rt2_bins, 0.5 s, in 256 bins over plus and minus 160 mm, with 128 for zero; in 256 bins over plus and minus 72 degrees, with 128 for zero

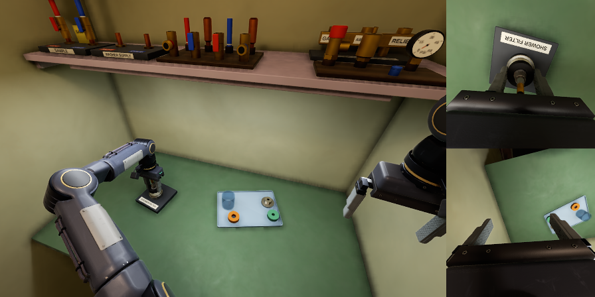R 356 -164 416, 0 0 -100, 0 100 0, 110. L 445 569 75, -8 -1 -100, -8 100 0, 48. Base. Camera 52 37 741, 73 33 -60, 41 -91 0

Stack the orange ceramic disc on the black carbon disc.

0 128 128 128 128 128 128 0 128 127 135 128 128 128 110 128 128 128
